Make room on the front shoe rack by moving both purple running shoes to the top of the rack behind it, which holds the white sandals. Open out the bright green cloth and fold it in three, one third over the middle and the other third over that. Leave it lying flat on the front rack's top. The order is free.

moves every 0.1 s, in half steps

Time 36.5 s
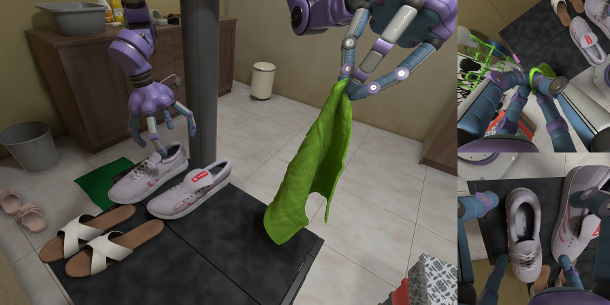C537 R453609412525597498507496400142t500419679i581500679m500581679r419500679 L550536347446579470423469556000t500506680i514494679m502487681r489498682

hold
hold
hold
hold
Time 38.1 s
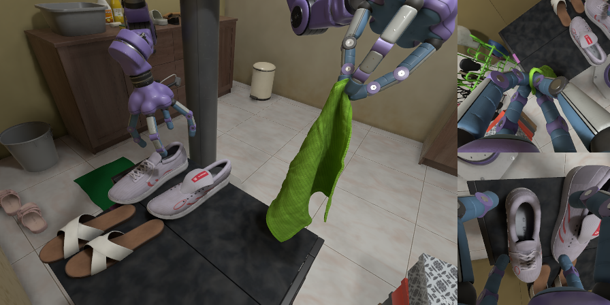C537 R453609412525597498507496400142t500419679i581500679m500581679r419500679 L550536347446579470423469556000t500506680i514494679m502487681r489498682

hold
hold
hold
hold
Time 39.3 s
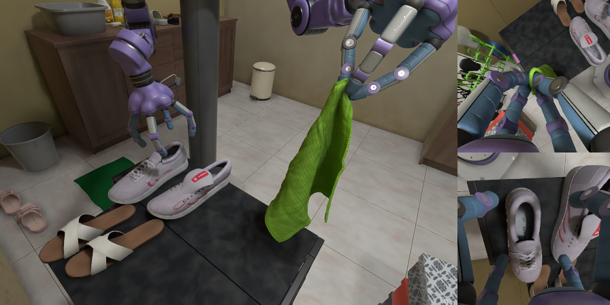C537 R453609412525597498507496400142t500419679i581500679m500581679r419500679 L550536347446579470423469556000t500506680i514494679m502487681r489498682

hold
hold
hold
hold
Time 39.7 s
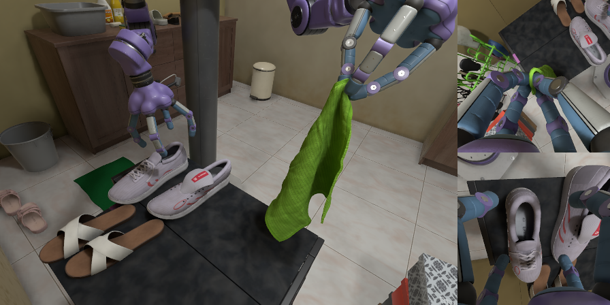C537 R453609412525597498507496400142t500419679i581500679m500581679r419500679 L550536347446579470423469556000t500506680i514494679m502487681r489498682

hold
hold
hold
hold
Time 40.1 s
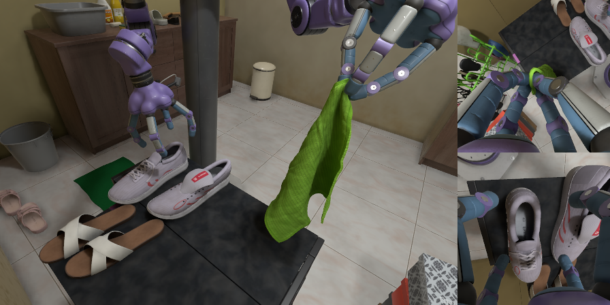C537 R453609412525597498507496400142t500419679i581500679m500581679r419500679 L550536347446579470423469556000t500506680i514494679m502487681r489498682

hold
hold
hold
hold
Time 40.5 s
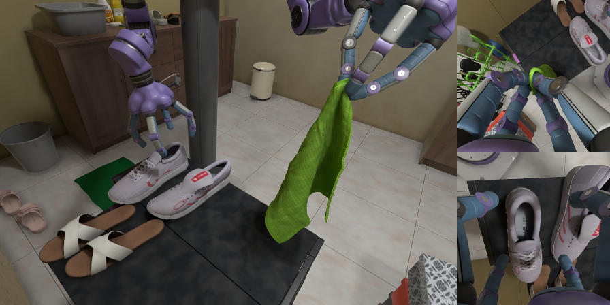C537 R453609412525597498507496400142t500419679i581500679m500581679r419500679 L550536347446579470423469556000t500506680i514494679m502487681r489498682

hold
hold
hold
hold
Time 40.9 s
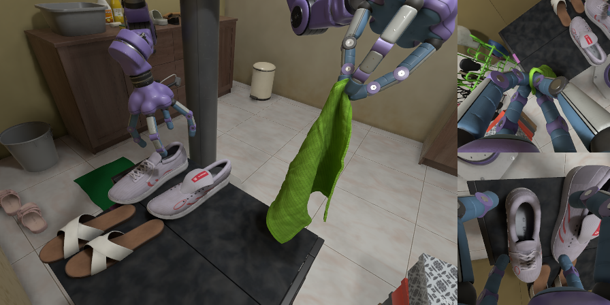C537 R453609412525597498507496400142t500419679i581500679m500581679r419500679 L550536347446579470423469556000t500506680i514494679m502487681r489498682

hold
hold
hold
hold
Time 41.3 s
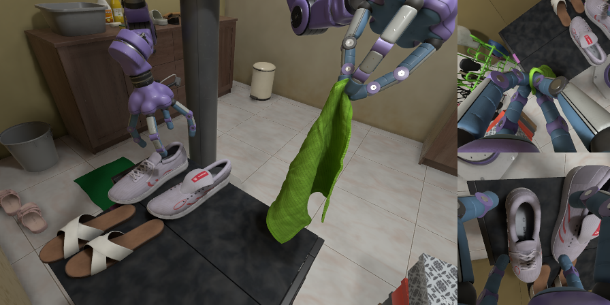C537 R453609412525597498507496400142t500419679i581500679m500581679r419500679 L550536347446579470423469556000t500506680i514494679m502487681r489498682

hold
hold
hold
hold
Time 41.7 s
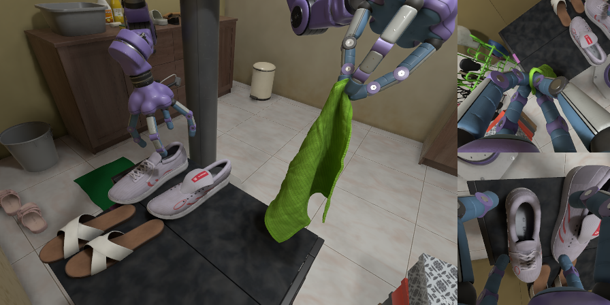C537 R453609412525597498507496400142t500419679i581500679m500581679r419500679 L550536347446579470423469556000t500506680i514494679m502487681r489498682

hold
hold
hold
R500516500498500500500t500498500i502500500m500502500r498500500
R500534500494502502500
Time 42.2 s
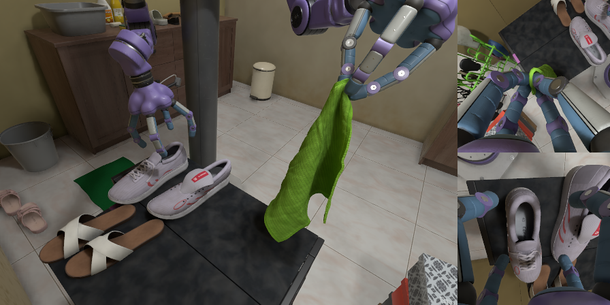C537 R453610411525597497507495400143t500419679i581500679m500581679r419500679 L550536347446579470423469556000t500506680i514494679m502487681r489498682

R500556502492502504500
R502568502488502505500
R500568502
R500562502494500502500
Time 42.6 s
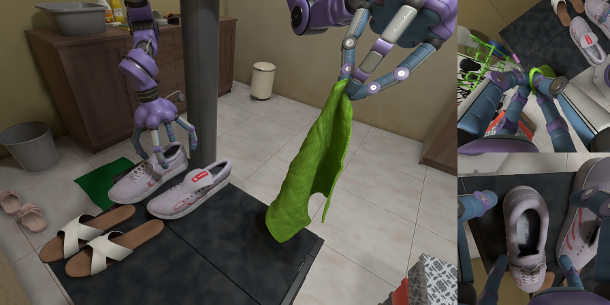C537 R453623412522597491506490401145t500417679i582500679m500582679r418500679 L550536347446579470423469556000t500506680i514494679m502487681r489498682

R500554500
R500548502
R500534500
R500522500t500508500i494500500m500494500
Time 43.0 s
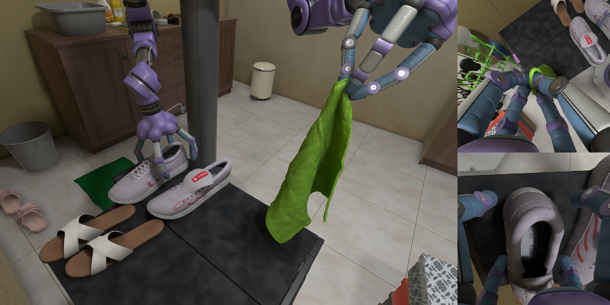C537 R453634412522597490506488401145t500417679i582500679m500582679r417499679 L550536347446579470423469556000t500506680i514494679m502487681r489498682

R500510500t500514500i488500500m500488500
R500506500t500512500i488500500m500488500
Ri488500500m500488500
R500502500t500508500i488500500m500488500
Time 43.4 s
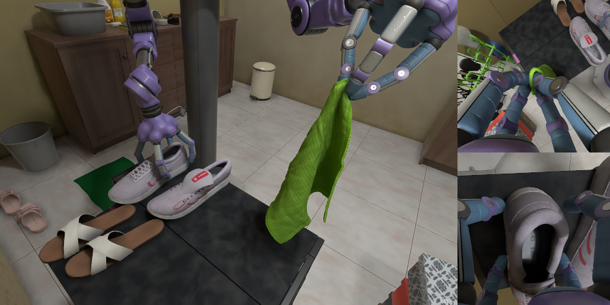C537 R453635412522597490506488401120t500430679i570500679m500570679r417499679 L550536347446579470423469556000t500506680i514494679m502487681r489498682

R500504500t500510500i488500500m500488500
Rt500504500i495500500m499502500
R500504500t500498500i495500500m499504500
Rt500505499i493500499m499491499r509501501
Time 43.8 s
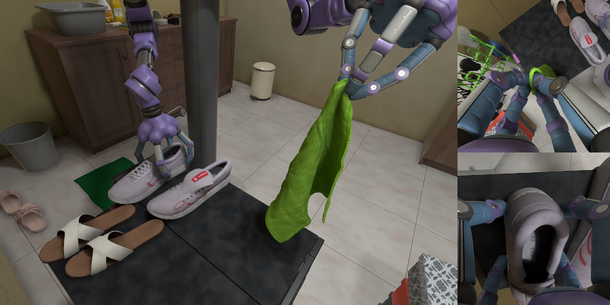C537 R453635412521597490506488401113t500434679i561500679m501567679r417499678 L550536347446579470423469556000t500506680i514494679m502487681r489498682

Rt500517497i479500495m499475495r525501499
Rt500527494i466499490m499462490r539501496
Rt500527493i463498488m497464489r540502494
Ri466493488m493471491r533506495
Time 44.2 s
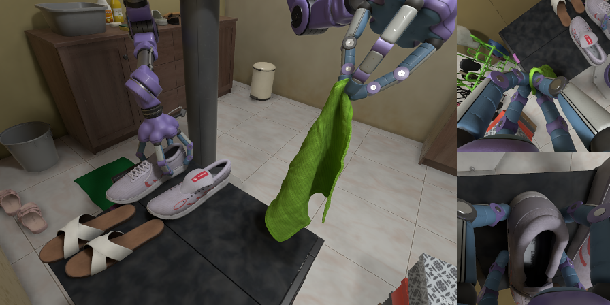C537 R453636412521597490506488401089t500443678i553506677m506552677r433493678 L550536347446579470423469556000t500506680i514494679m502487681r489498682

Ri468489488m491476492r526510495
Ri470488488r522512496
Ri470487489r522512496
hold
